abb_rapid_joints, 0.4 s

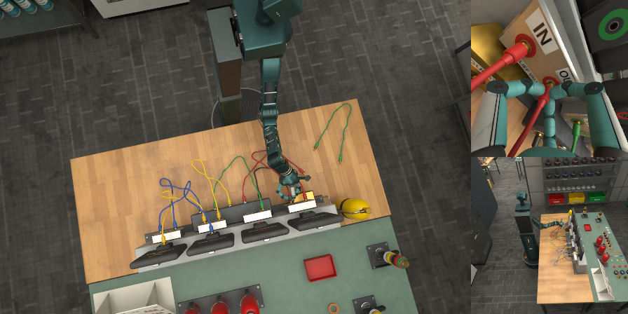R joints 98 31 86 37 -79 40, 66 -648 159, -6 -91 -41, -86 -16 48, 13, tips 0 -17 136, 8 4 133, -15 9 135. Torso joints 623. Base. Camera -199 -563 1482, 3 14 -99, 98 -22 0
MoveAbsJ [97.8,30.8,85.7,36.7,-79.3,39.6], vmax, fine, tool0;
g_MoveTo 12.5;
Set_thumb [0.0,-17.4,136.1];
Set_index [7.7,4.4,132.7];
Set_middle [-15.2,8.7,135.1];
Set_torso [623.4];
Set_base [0.0,0.0,0.0];

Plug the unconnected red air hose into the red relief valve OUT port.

MoveAbsJ [97.9,30.5,86.1,36.7,-79.3,39.5], vmax, fine, tool0;
g_MoveTo 12.4;
Set_thumb [0.0,-18.4,136.1];
Set_index [8.7,4.4,132.9];
Set_middle [-16.1,8.7,135.2];
Set_base [0.1,0.0,0.0];
